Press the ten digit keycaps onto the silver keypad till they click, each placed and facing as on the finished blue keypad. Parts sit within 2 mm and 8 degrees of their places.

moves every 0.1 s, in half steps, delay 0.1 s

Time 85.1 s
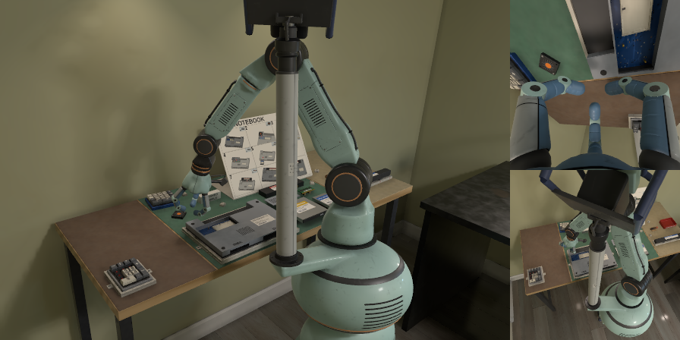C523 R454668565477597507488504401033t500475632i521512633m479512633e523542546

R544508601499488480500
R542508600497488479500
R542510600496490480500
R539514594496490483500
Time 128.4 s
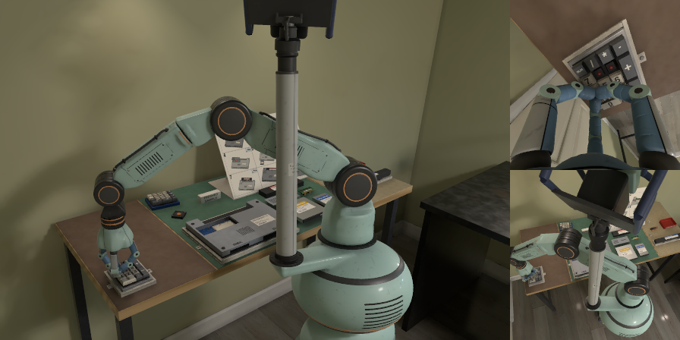C523 R413680495500600500592500461000t500492633i507504633m493504633e486575513

R500508500t500503498i495497497m504497497
R500510500
R500514500
R500518500t500505497i493496495m507496495
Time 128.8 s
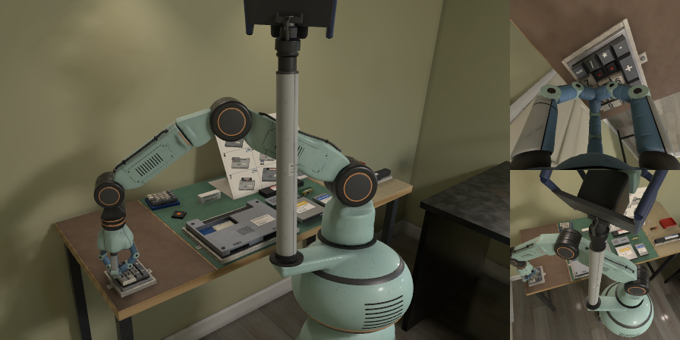C523 R413680495500600500592500461000t500493633i507504633m493504633e486576513

R500524500t500511492i485492488m515492488
R500528500t500516488i479488480m521488480
Rm520488482
hold
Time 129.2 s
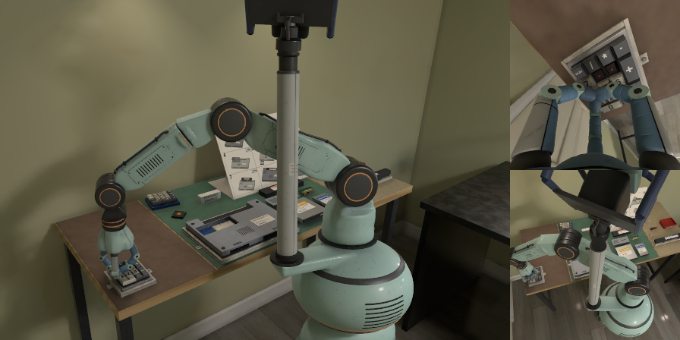C523 R413681495499600500592501461000t500494631i506504631m494504631e486576513

R499524499i480488483
hold
R499520499t500513490i481488483m519488483
R500506500t500506494i488493489m512493489
R503486503500502500500t500492501i503501498m497501498
R515462525502508507500t500485502i514508501m486508501
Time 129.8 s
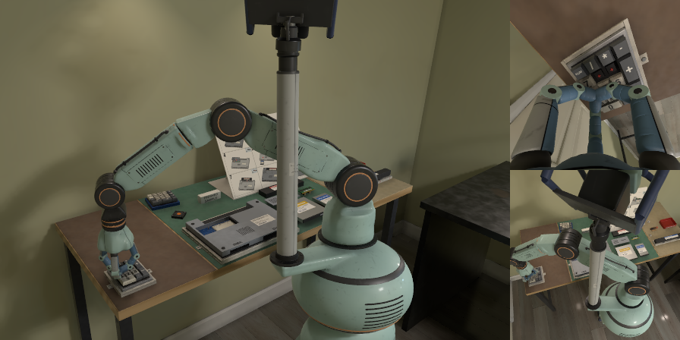C523 R413681495500600500592500461000t500494631i506504631m494504631e486576513

R532446551501516514500t500484503i515509502m485509502
R546456571500522518500t500488502
R551476581498524520500
R554484586498526523500
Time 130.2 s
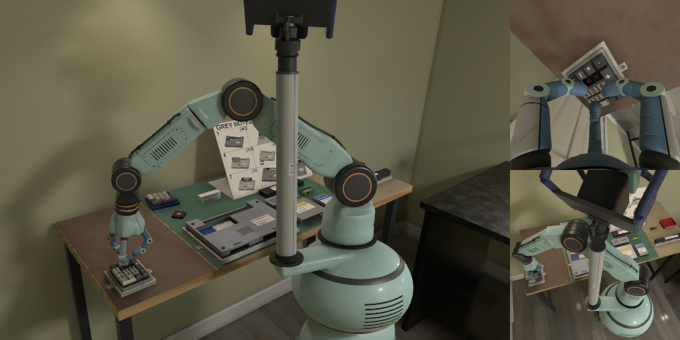C523 R419672504491600501587508452027t500478633i519511632m481511632e495562519

R556486585497528521500t500499500
R558486588497528519500
R557490589498528514500
R557492592496528510500
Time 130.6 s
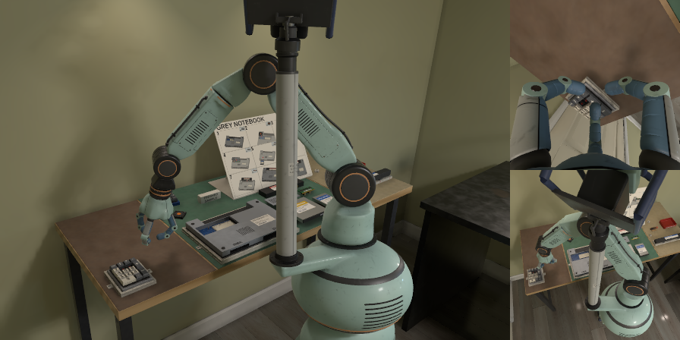C523 R431669524474597502573520434032t500476633i521512633m479512633e508549530

R557494592496528507500
R556496593496528502500
R557498592497528497500
R554500592498530496500
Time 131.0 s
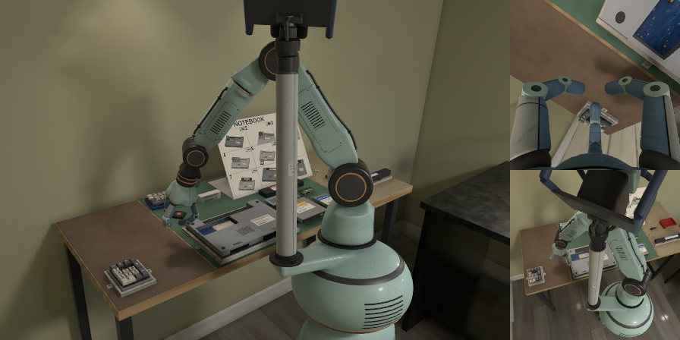C523 R443668544469595505556522420032t500476633i521512633m479512633e519542539

R554500592498530496500
R556500593498528496500
R557498592500528497500
R557500592500530497500
